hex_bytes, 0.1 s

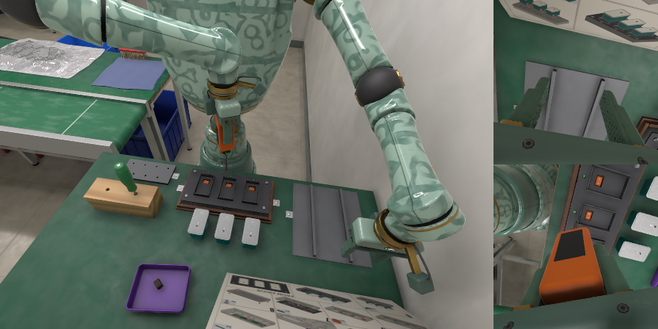R -37 406 447, 1 100 -2, 34 -2 -94, 42. L 281 496 168, 0 100 2, -99 0 16, 60. Base. Camera 636, 4 76 64, 100 -5 0

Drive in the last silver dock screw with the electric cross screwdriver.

70E78A7FD80F815827B53800800800800800800756800800800
